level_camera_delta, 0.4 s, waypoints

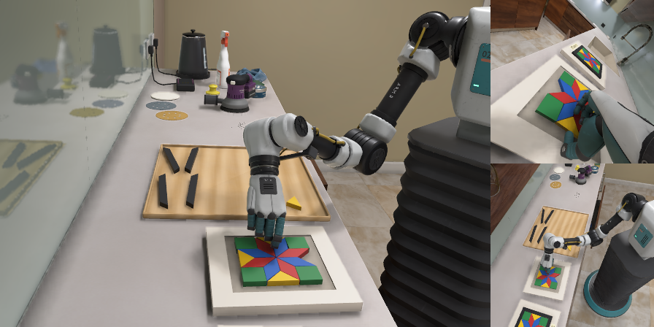R 84 521 840, -1 100 -3, 11 -3 -99, 22, tips 17 21 107, 17 72 108, 6 43 70, -10 41 63, -22 40 57. Base. Camera 548, 2 38 92, 100 -6 0

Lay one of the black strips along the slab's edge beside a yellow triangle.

R500500497500500500501t500500500i500500499m500500504r500500502l501500502 B500500500
